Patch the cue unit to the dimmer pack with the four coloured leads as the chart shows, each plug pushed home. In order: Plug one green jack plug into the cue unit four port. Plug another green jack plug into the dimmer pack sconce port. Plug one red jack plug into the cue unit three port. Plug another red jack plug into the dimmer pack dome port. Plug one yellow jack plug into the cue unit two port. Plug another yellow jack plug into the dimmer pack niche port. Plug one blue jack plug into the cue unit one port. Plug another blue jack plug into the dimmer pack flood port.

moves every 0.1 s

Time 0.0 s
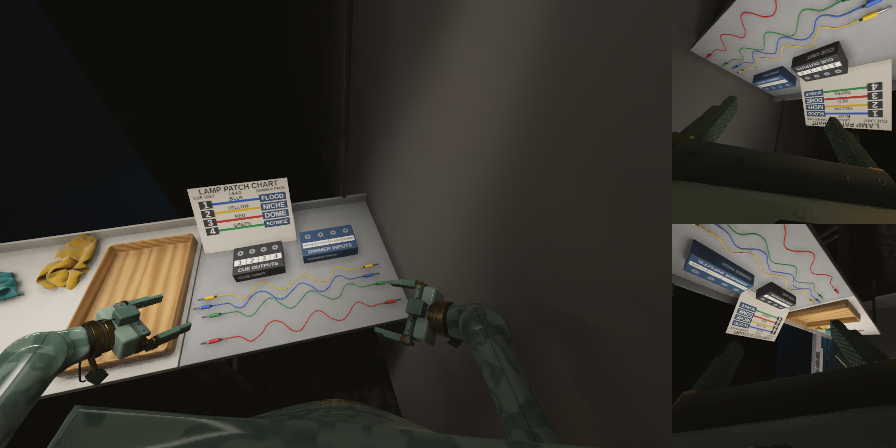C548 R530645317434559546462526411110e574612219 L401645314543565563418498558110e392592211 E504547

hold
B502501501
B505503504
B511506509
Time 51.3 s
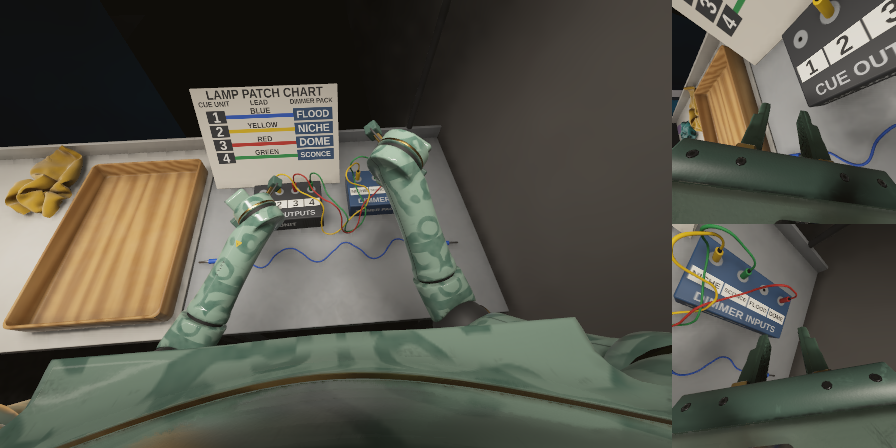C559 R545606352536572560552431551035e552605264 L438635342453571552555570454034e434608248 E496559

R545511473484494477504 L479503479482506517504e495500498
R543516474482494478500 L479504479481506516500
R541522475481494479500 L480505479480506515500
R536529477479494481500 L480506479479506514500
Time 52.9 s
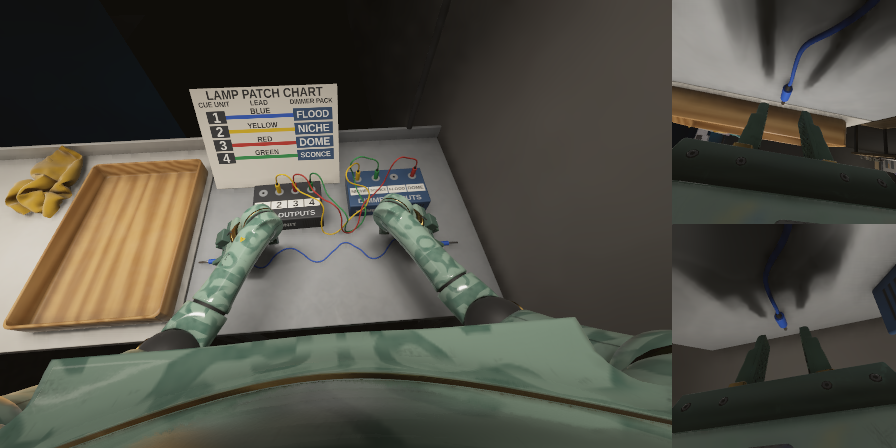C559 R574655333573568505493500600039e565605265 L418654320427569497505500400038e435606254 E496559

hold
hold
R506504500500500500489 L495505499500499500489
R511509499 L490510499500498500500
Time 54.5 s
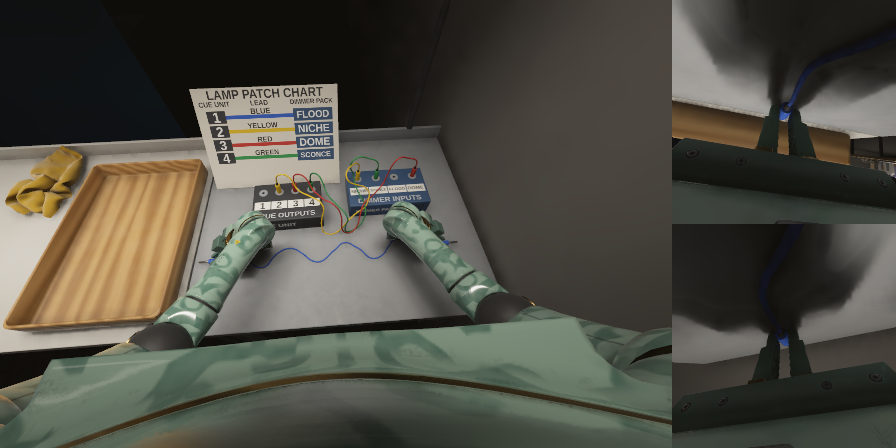C559 R580663333572569506493500600013e570604267 L412663320428569494508499400012e431605256 E496559

hold
hold
hold
R500490501 L502491503501500500500
R499478503501500500500 L504481507503499500500e500500500
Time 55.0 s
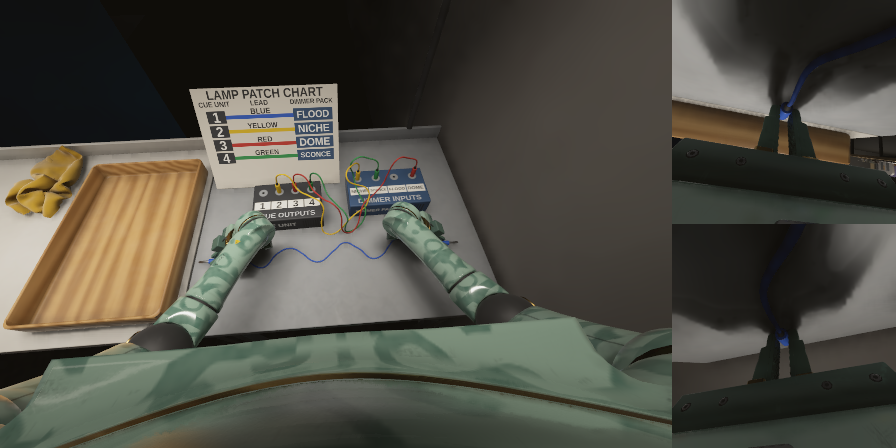C559 R580662332572569506493500600013e570604266 L412662320428569494508500400012e431605256 E496559

R498466506509502501500e506502492 L505473510512497500500
R497459507517504503500 L505470513520495500500
R496453509523505505500 L506468513525494499500
R495450509526506507500 L506468514527494497500
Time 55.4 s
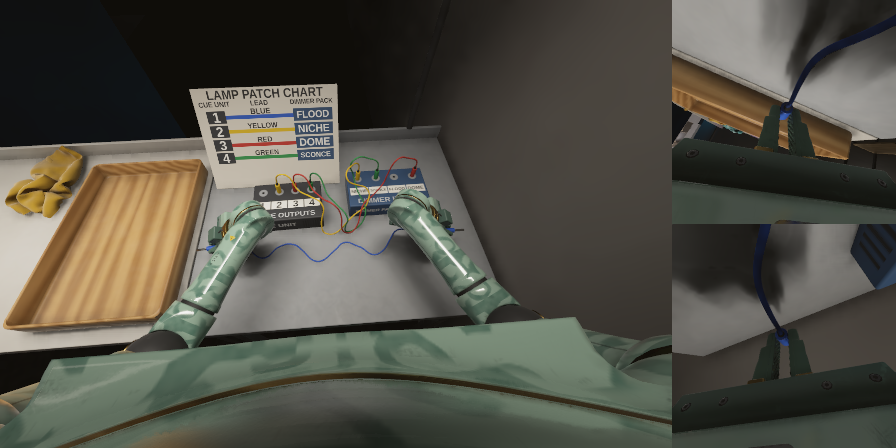C559 R579646336570570517497479598013e573605261 L415650325429570507514524404012e430606253 E496559

R495450511526507509500 L507469514527493495500
R495450512526507511500 L508469514526493493500
R493450513525507514500 L509469515526493491500
R492451514525507516500e498500501 L510470515525494489500
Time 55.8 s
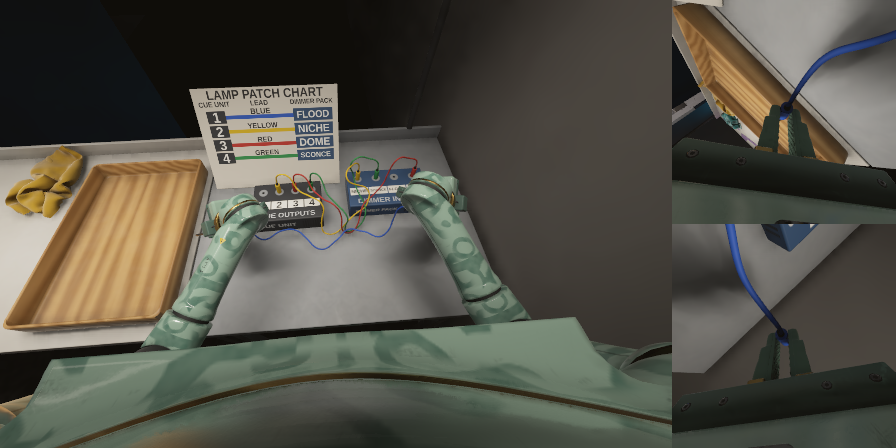C559 R576626340561570537512446583013e573606257 L418637331434570528527556421012e430607248 E496559

R489453518523508517500e494499508 L512471515524494487500
R486455522521507519500 L515472515522493486500
R481461529520507521500 L519474516521493484500e506501501
R477469534518507522500 L522477517520493482500
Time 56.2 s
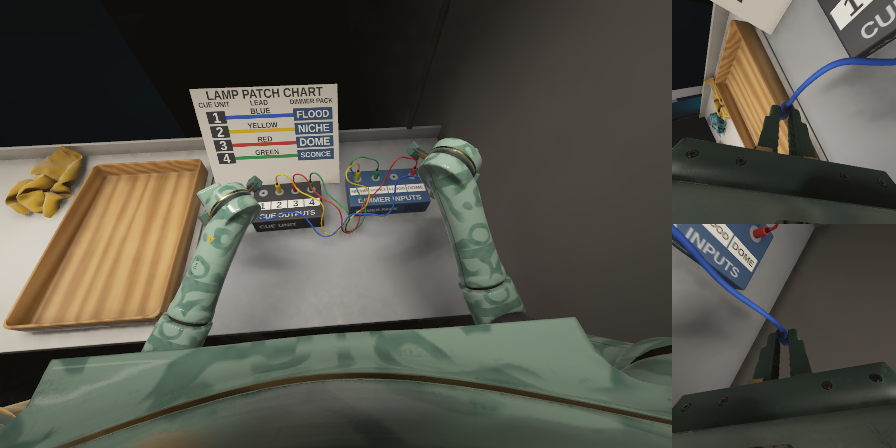C559 R572609348548571551534431564013e568606262 L424627337444571543544569443012e431608247 E496559

R474480539516507523500 L524481518519494480500
R472491542514507524500 L526485519517494480500
R471502543512507525500 L526492522516493479500
R472510542511507526500 L523500526514493477500
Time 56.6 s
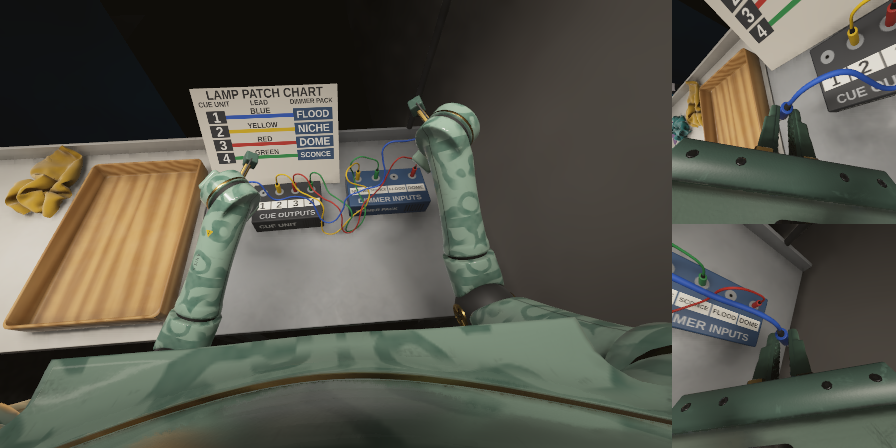C559 R560603367529572563566437541013e561602273 L435620346461572558571563469012e437607249 E496559

R474521538509507527500 L517509528512493476500
R478531532507507528500 L512515528511494475500
R484540524504507528500 L509519527509494475500e493497508
R489544517502507528500 L506521526507493474500
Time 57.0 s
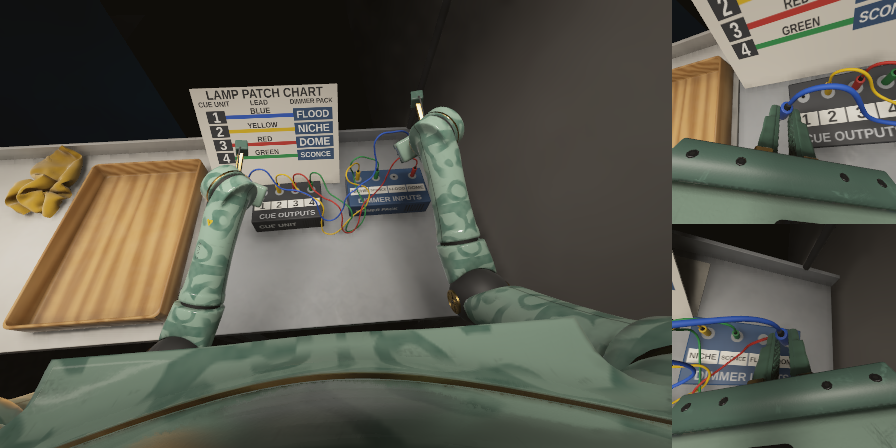C559 R551614381508572568590465527013e559600276 L441625357481572566591538485012e438606253 E496559

R492546512500507527500 L505522525504493474500
R494545509498506524500 L504522523503494475500
R497537506498504517500 L503519520502495481500
R499527504499502509500 L501516516501497487500
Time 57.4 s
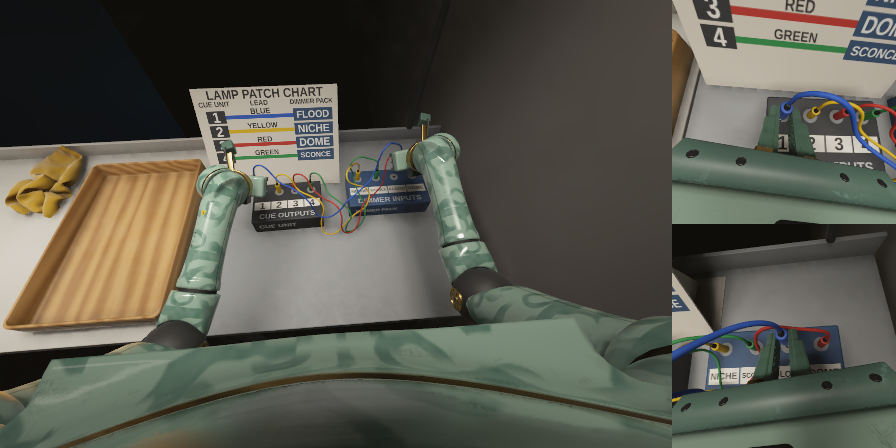C559 R548632386489573568598496519013e560600276 L443634367499573569600506496012e437605258 E496559

R500515501499501504500 L501509509
L499503502500500498500
L500500499
hold
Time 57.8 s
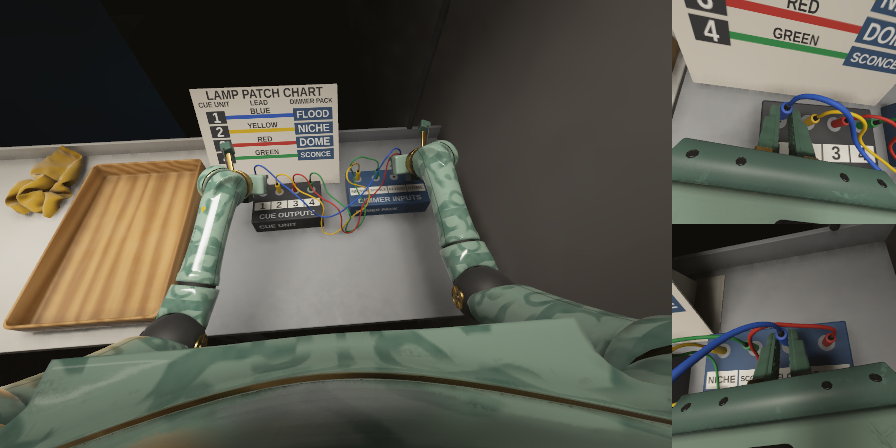C559 R548636386487573567598500518013e561600277 L443636370502572569600500497012e436604260 E496559

hold
hold
R500503500501500500500 L500503500
R500505500502500501500 L500506500
R500506500 L500507500
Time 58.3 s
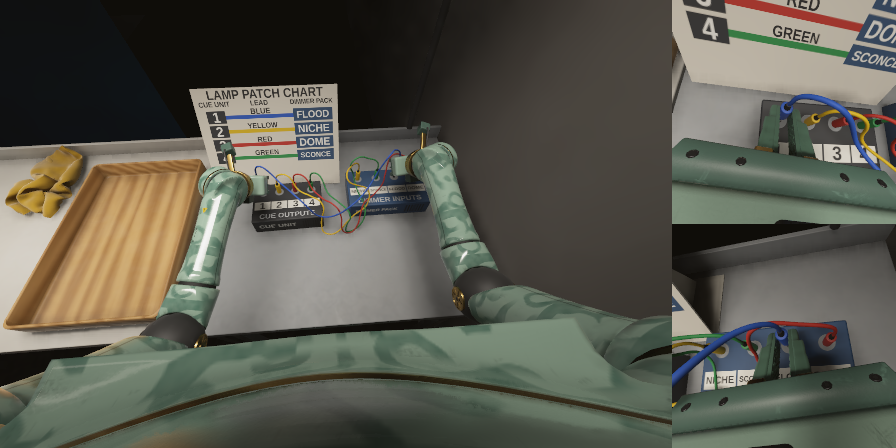C559 R548637386487572568598500518013e561600276 L443637370502572569600500496012e436604260 E496559

R500505500 L500506499
R500505499 L500506499
R500506499 L500507499
R500509499 L500509500
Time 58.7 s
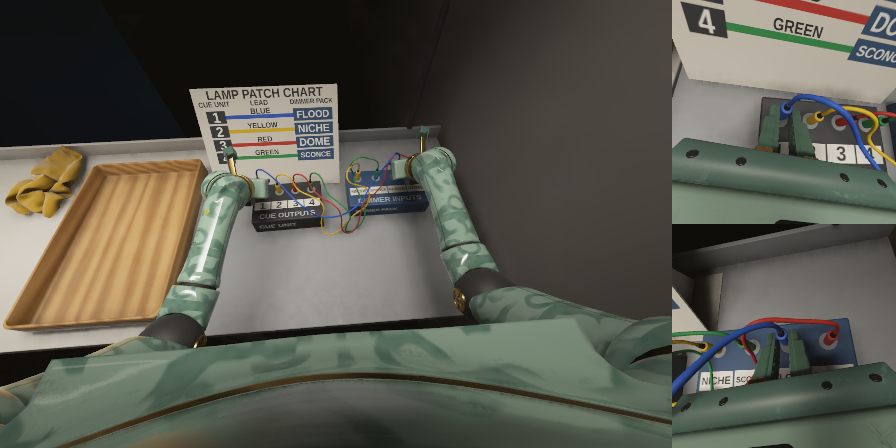C559 R548639386487572569598501518013e561600276 L443640370502572569600500496012e436604260 E496559

R500512499 L500512499
R500514499 L500513500
R500516499 L500516499
R500518500 L500517500
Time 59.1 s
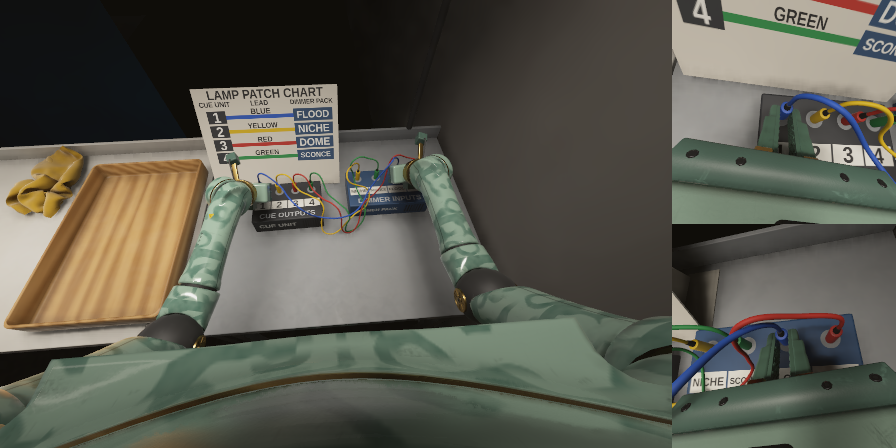C559 R548643387487571569598501518013e562600277 L443644370502572570600500496012e435604260 E496559

R500519500 L500519499
R500520500 L500519500
R500514499 L500514500
R500511499 L500511500
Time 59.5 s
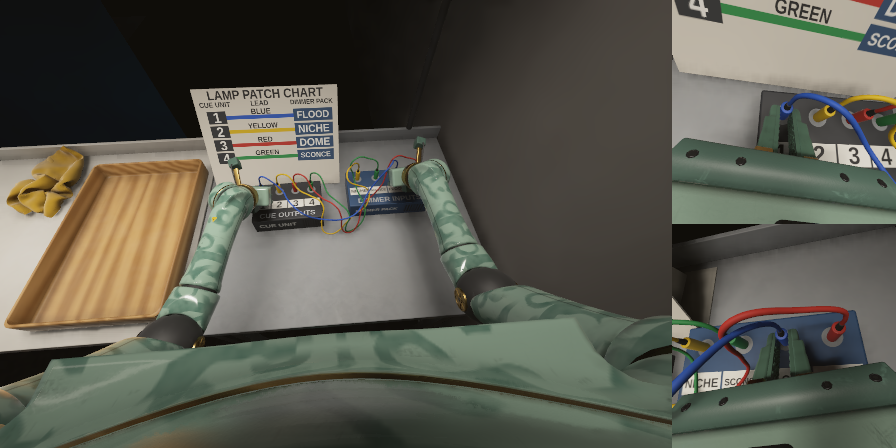C559 R548646387487570570598501518013e562600278 L443647371502570571600500497012e435604261 E496559

R500509499 L500509500
R500505499 L500505500
R500501499 L500501499
R500500499 L500500499
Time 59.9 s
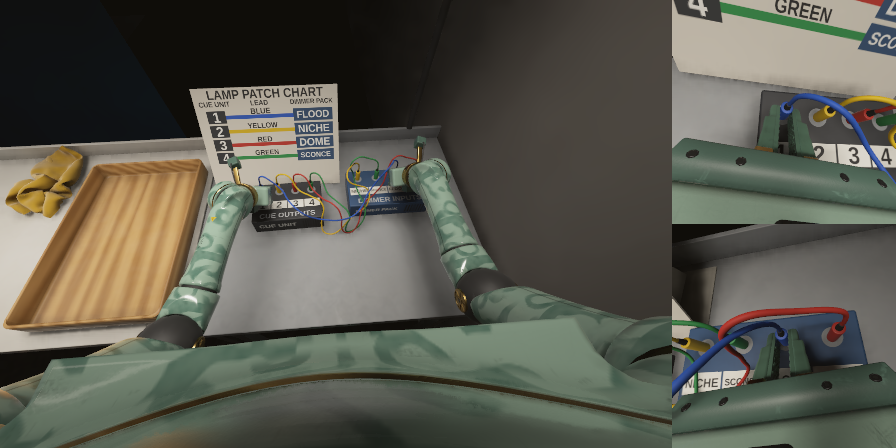C559 R548646386487571569598501518013e562600276 L443647370502571570600500496012e435604259 E496559

hold
hold
R500500499500500500513 L500500500499500500513
hold
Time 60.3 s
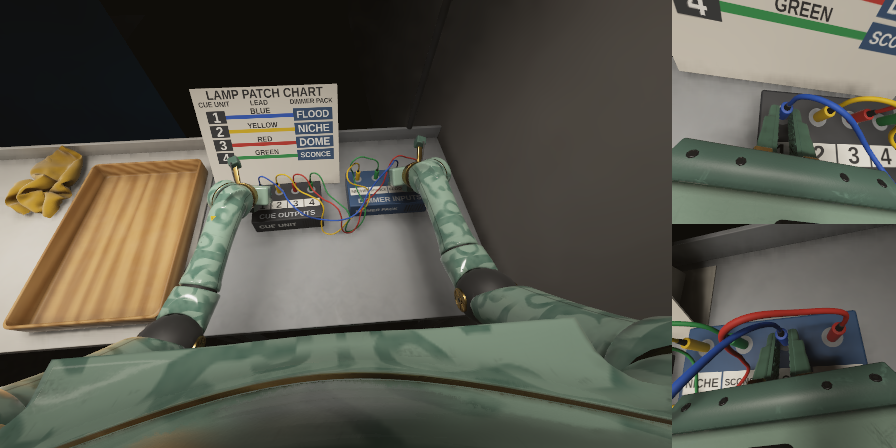C559 R548646386487571569598501518015e562600276 L443647370502572569600500496025e435604259 E496559

hold
hold
hold
hold
hold
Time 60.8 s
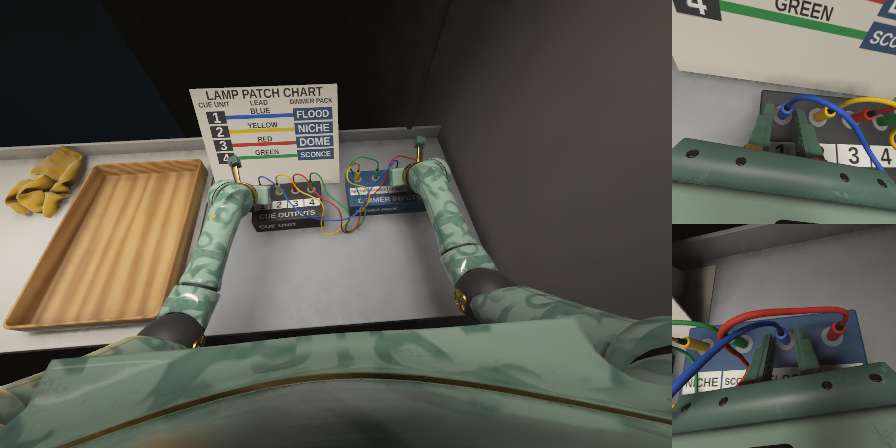C559 R548646386487571569598501518026e562600276 L443647370502573569600500496025e435604260 E496559

R501492493 L500492493
R503483486 L500483486
R505474479 L499474479
R506468476500500500505 L498468475500500500505
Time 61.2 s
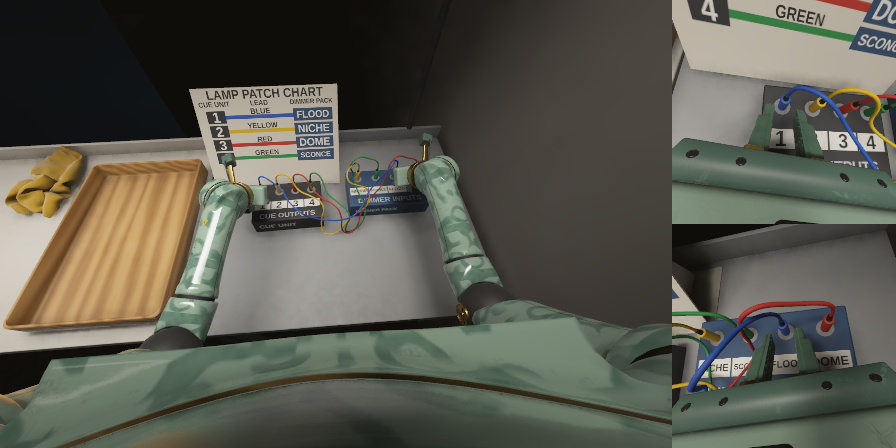C559 R549638380487571569598501519028e563603271 L443639364502573569600500496025e436606255 E496559

R506464474 L497463473
R507461475499500500521 L497461474500499500522
R508463478 L496462477
R507466482500500500508 L496466481500500500508
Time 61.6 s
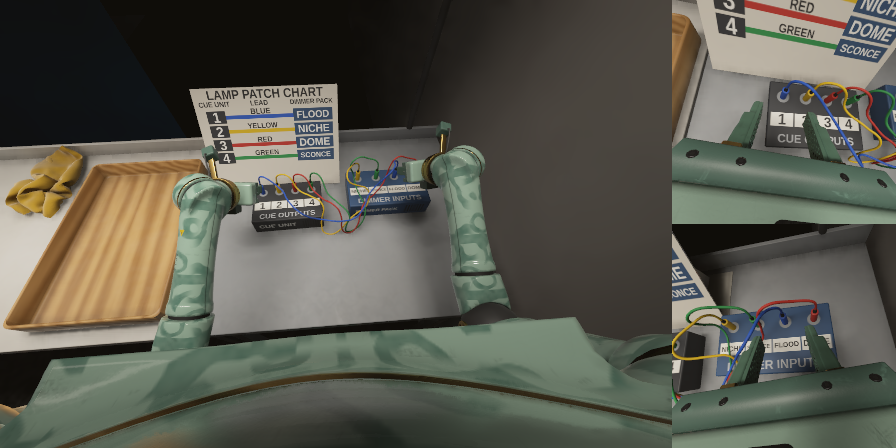C559 R552623370487571569598501519060e563606264 L442624354502572569600500497060e437608248 E496559

R505474487 L496473486
R503481491 L497481490
R502490495 L499490495
R501496498
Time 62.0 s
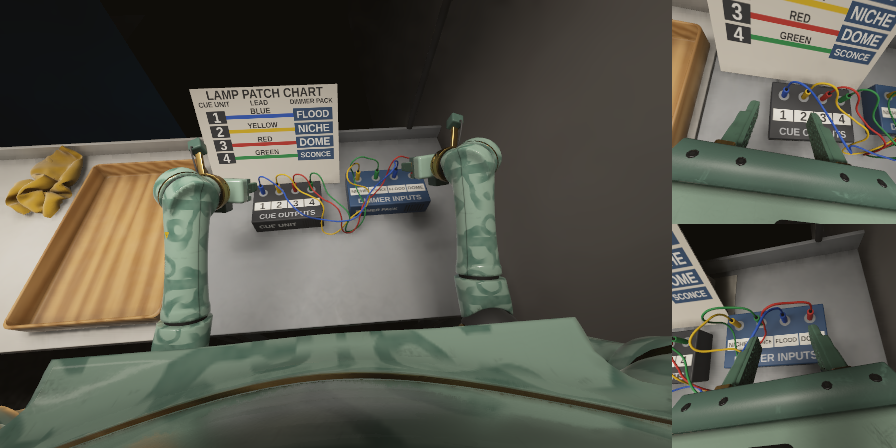C559 R553616367487571569598501519060e563606262 L441617350502572569600500496060e439608246 E496559

L500499500
hold
hold
hold
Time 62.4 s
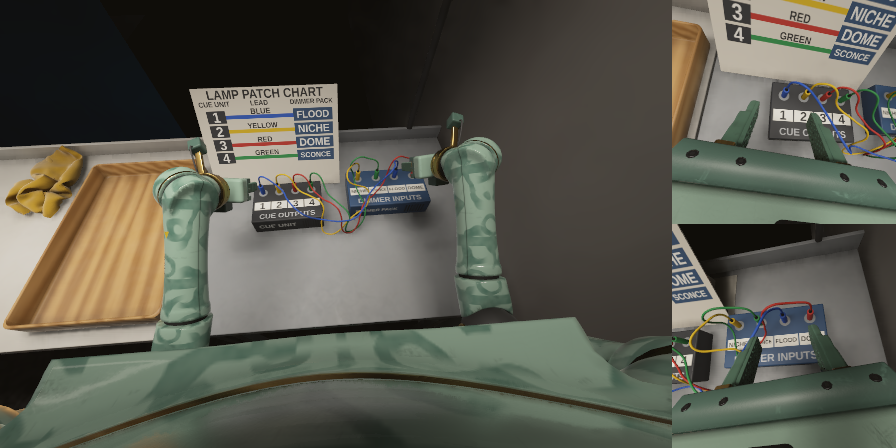C559 R553616367487571569598501519060e562606262 L441617350502572569600500497060e439608246 E496559

hold
hold
hold
hold
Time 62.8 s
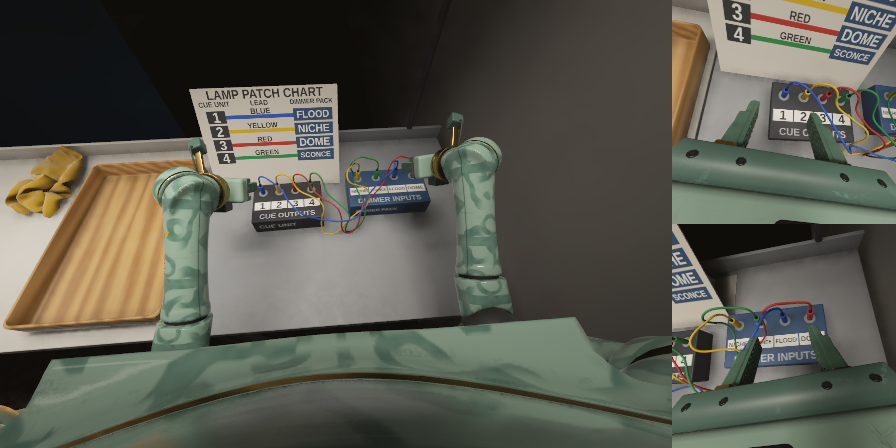C559 R553616367487571569598501519060e562606262 L441617350502572569600500497060e439608246 E496559

done
